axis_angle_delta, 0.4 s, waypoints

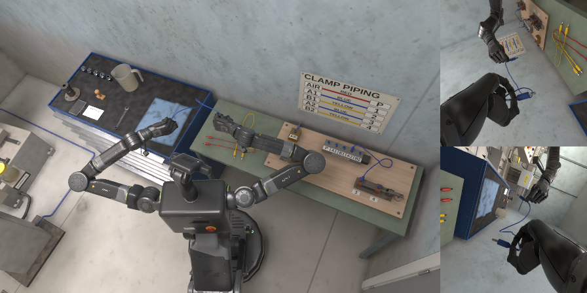R 426 -120 313, 94 10 -33, -10 100 2, 0, tips 18 38 107, 19 52 109, 7 44 69, -10 41 62, -21 40 56. L 423 132 311, 90 -28 -33, 25 96 -12, 0, tips 18 -41 107, 20 -55 109, 6 -46 62, -10 -43 55, -22 -43 50. Base. Camera -414 -349 1594, 46 16 -87, 3 -99 -16

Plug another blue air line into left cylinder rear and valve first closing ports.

right position: 0.0 0.0 0.0; rotation: -0.07 -1.00 0.05 0.4; gripper: 0.0; thumb: 0.0 0.5 -0.3; index: 0.1 -0.6 -0.4; middle: 0.0 0.0 0.1; ring: 0.0 0.0 0.0; little: 0.0 0.0 0.0
left position: 0.1 -0.1 0.0; thumb: 0.1 -1.1 -0.7; index: 0.0 1.1 -0.7; middle: 0.0 0.0 0.0; ring: 0.0 0.0 0.1; little: 0.1 0.1 0.1
base: 0.0 0.0 0.0
